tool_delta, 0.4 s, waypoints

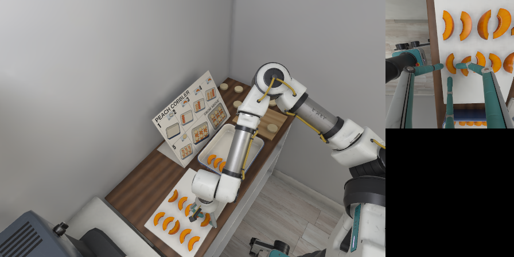R -7 946 315, 1 100 0, -38 1 93, 37, tips 0 -25 199, 22 12 199, -21 13 199. Base. Camera 989, -6 77 64, 100 7 0

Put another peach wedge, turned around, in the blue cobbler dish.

R501501521500501501501t500500500i500500500m500500500 B500500500
